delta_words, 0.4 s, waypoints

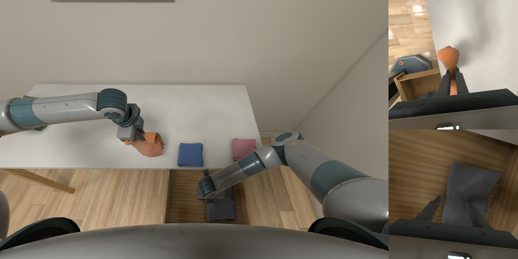R 95 901 162, 14 99 0, 99 -14 -1, 80. L -229 566 356, 0 98 20, 0 -20 98, 14. Base. Head 0 55. Camera 1628, 0 82 57, 100 0 0

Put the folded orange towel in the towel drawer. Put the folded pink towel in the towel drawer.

R left 4 up 11 near 1 tipaway 0 L right 0 ccw 1 close 7 B500500500 E500500
